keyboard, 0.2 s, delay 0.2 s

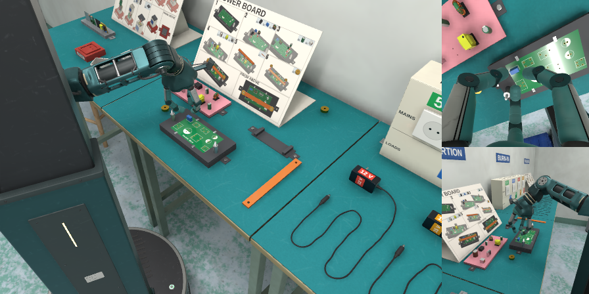R -108 672 843, 14 99 8, -24 12 -96, 25, tips 0 -21 153, 19 11 153, -18 10 152. Base. Camera 754, -1 71 71, 100 2 0

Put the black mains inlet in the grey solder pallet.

> r2 x1
